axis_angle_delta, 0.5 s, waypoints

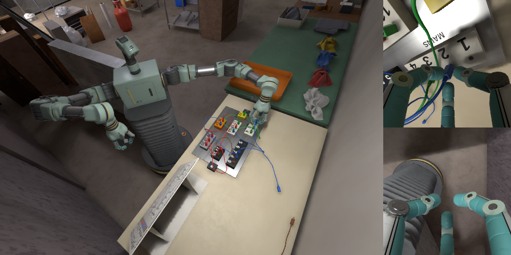R 436 -120 228, 0 0 -100, 0 -100 0, 23, tips 0 -19 146, 17 9 147, -17 10 147. L 430 637 77, 19 -20 -96, -61 74 -28, 16, tips 0 19 146, 14 -5 144, -13 -5 143. Base. Camera 984 157 947, -59 8 -80, 26 96 -10

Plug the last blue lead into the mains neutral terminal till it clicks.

right position: 0.0 0.0 0.0; rotation: -0.13 0.98 0.14 0.1; gripper: 2.3; thumb: 0.0 0.0 0.0; index: 0.0 0.0 0.0; middle: 0.0 0.0 0.0
left position: 0.2 -0.2 1.1; rotation: 0.70 0.71 0.05 14.4; gripper: 2.5; thumb: 0.0 0.1 0.0; index: 0.4 -0.5 0.2; middle: -0.4 -0.4 0.3
base: 0.0 0.0 0.0
